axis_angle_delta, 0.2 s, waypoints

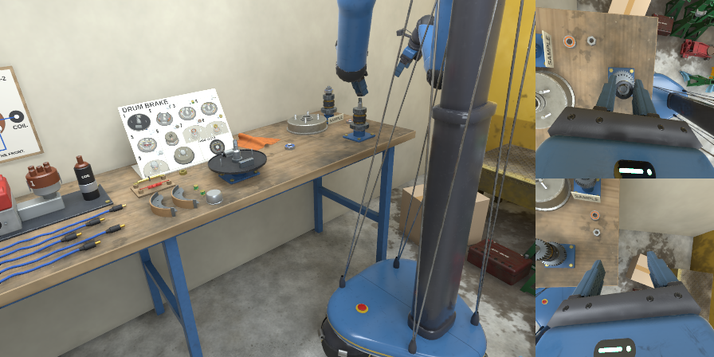R 398 -443 275, 55 -16 -82, 16 -94 29, 75. L 443 -233 209, -5 -42 -91, -99 15 -1, 31. Base. Camera -609 999 569, 75 -50 -43, -59 -81 -8

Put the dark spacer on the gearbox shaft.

right position: 0.0 0.0 0.0
left position: 0.1 0.1 -0.7; rotation: -0.81 0.58 0.00 0.7; gripper: 0.0
base: 0.0 0.0 0.0
